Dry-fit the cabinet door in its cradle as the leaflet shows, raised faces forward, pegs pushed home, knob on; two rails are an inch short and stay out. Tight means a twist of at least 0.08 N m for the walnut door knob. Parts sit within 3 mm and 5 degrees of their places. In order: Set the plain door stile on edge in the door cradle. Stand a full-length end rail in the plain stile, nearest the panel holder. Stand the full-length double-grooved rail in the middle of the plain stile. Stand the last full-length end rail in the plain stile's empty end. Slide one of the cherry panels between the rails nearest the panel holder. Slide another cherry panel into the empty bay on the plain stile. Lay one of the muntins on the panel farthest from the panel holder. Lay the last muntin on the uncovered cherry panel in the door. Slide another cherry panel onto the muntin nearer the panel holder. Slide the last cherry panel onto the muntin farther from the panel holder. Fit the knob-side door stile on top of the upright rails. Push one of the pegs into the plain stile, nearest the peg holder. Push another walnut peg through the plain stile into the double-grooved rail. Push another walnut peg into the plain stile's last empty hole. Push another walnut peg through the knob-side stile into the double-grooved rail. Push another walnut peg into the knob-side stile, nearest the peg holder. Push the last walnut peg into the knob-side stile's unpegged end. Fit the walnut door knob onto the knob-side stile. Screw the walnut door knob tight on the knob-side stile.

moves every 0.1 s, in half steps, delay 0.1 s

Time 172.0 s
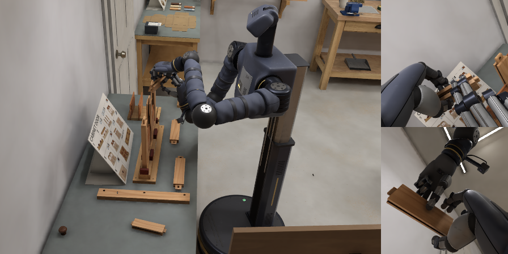C534 R481710654414466538532406486058t514510624i524583625m506583625r490541565l478539559e548766712 L473705646471595515587532462017t515469624i523438626m506437625r490458556l478458551e522691552

R549514506502490502500r500499501l500500501
R544512533504482503500 L493506491498494496500
R540510557506474503500 L479518476496484486500
R528508565510472501500 L467530462493474479500
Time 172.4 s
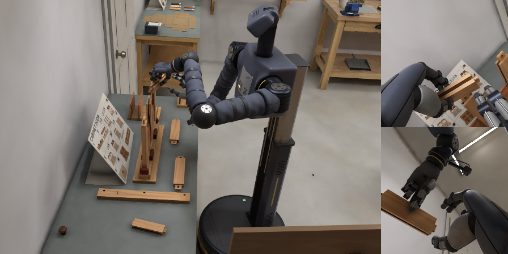C534 R491713660411463525535407487058t514510624i524583625m506583625r490540566l478539559e553763727 L472707643475596512590528467017t515469624i523438626m506437625r490458556l478458551e522691553

R515506557514478498500 L457540449491468473500
R503504552518484496500 L455542443492464471500
R491504558521488491500 L457540445493466473500
R481508569524488483500 L466538458493474479500
